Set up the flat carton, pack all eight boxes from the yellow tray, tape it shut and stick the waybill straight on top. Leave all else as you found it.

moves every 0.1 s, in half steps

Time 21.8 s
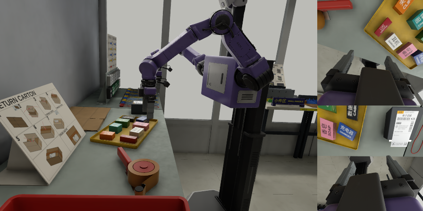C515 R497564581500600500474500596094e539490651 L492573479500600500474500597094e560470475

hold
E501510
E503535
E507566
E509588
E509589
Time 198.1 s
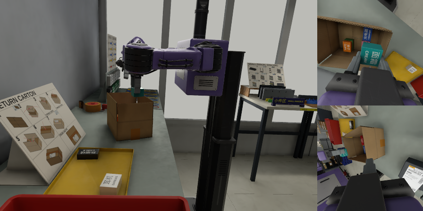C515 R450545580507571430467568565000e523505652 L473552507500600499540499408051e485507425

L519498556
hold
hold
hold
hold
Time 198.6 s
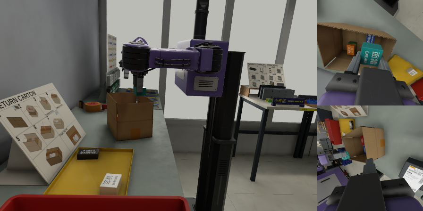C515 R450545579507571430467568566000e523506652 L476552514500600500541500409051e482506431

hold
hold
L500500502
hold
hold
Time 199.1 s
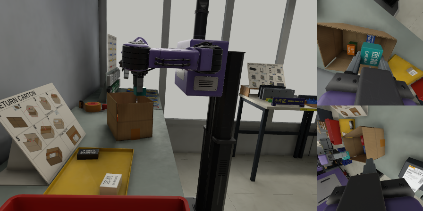C515 R450545580507571430467568565000e523506652 L476552514500600500541500409051e482506431

hold
hold
L502548500
L502600500e506572501
L502642500e512602501
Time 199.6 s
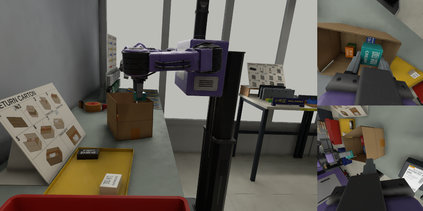C515 R450545580507571430467568565000e523506652 L476562515500600500541500409051e482511431

L500648500e520608500
L500648500e526602501
L502642500e530594501
L502612500e526572503
L502576500e520548502
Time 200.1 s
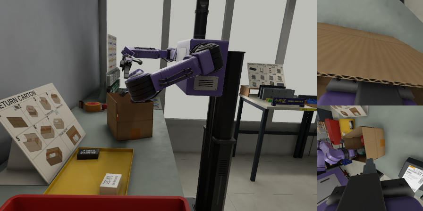C515 R450545580507571430467568565000e523505652 L476590515501600500541499409051e488532432

L502538500
L500516498500500502514
hold
L500500500500500500500
hold
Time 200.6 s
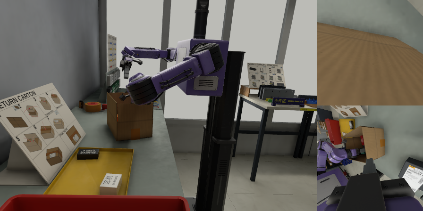C515 R450545580507571430467568565000e523505652 L476595515500600500541500409065e489535432

hold
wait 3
L502498496
hold
hold
hold
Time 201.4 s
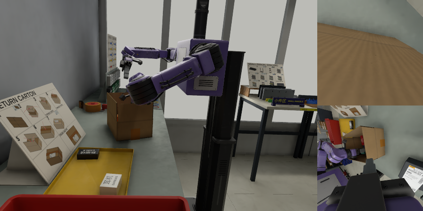C515 R450545580507571430467568565000e523505652 L476595514500600500541500409065e489535432

hold
L498446500
L498392500e476438496
L498346500e468408495
L500342498e472400495
L493354487e483404486
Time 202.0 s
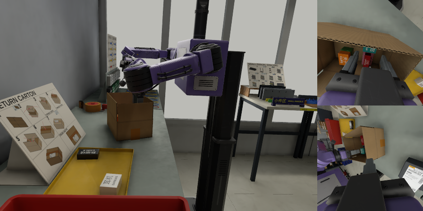C515 R450545580507571430467568565000e523506652 L476573514500600500541500409065e485522431

L481376468500504500500e499418474
L460420434500508498500e519454450
L439460400500512498500e537484427
L426492374498512498500e553510413
L419502363500514500500e560522417
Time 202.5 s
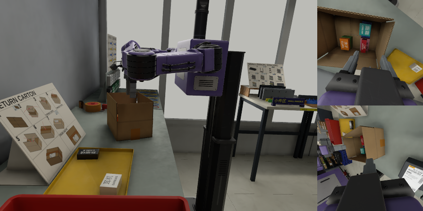C515 R450545580507571430467568565000e523506652 L467556499500600501536501407065e489512419

L419508361498514500500e562520424
L417508361498514500500e559518435
L419508363498514500500e549516453
L417510363500514500500
L422530370500514502500
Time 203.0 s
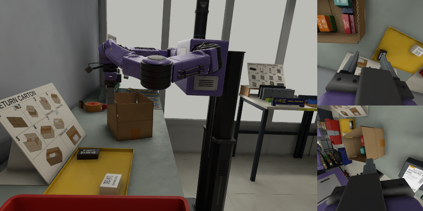C515 R450545580507571430467568565000e523505652 L451558472501600500526500404065e501517405

L427554380500512502500
L440586398498510502500e525546492
L448610413498508502500e520558502
L457632427498508502500e517562508
L462632438500506502500e511556513
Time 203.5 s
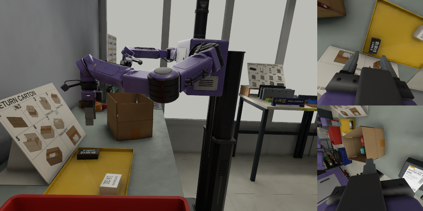C515 R450545580507571430467568565000e523505652 L435576447501600500518500402065e507526403

L476596459500504502500
L488548481
hold
hold
hold
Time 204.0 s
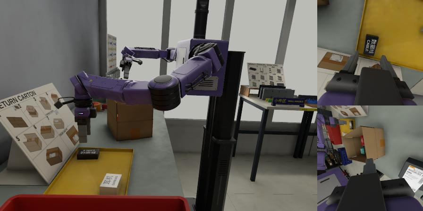C515 R450545580507571430467568565000e523505652 L432588441500600500516500401065e508531405

hold
hold
hold
L500500500
hold
hold
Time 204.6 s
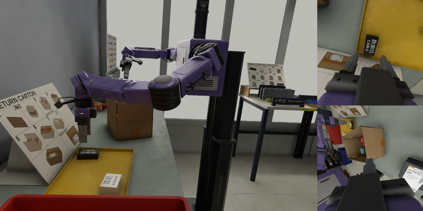C515 R450545580507571430467568565000e523505652 L432588441500600500516500401065e508531405

L496530502
L494560501500498500500
L494586501500496500500e496534520
L494586499e498536522
L496572500500496500500e500530518
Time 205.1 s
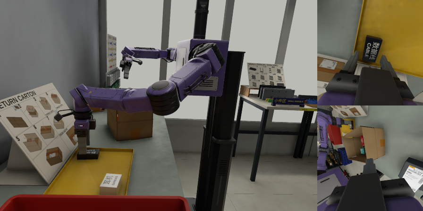C515 R449545580507571430467568565000e523505652 L431602442501600500518500402065e507535408

L498550500e499520514
L500526500
hold
L500502500
hold
L500500500500500500471
